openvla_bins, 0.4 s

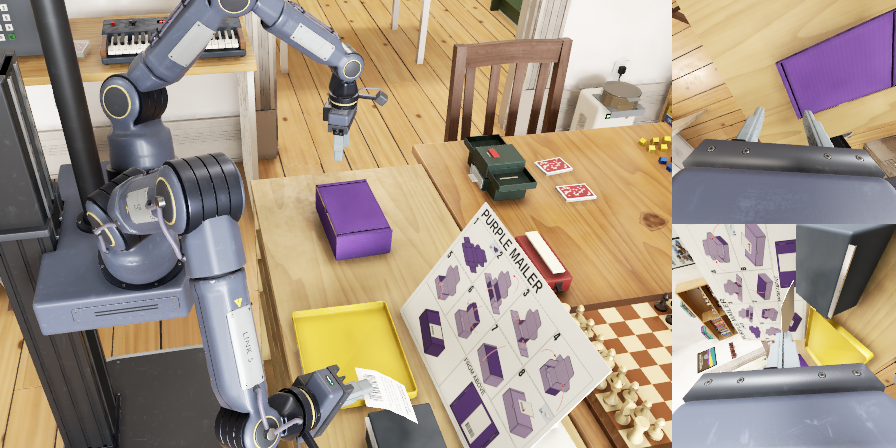R 41 257 1027, 70 -5 71, -44 76 48, 0. L 14 -182 1597, -3 78 62, -22 60 -77, 56. Base. Camera 1764, 3 -79 -62

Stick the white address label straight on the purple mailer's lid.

140 72 193 128 127 128 2 137 134 124 128 115 117 114 128 128 128
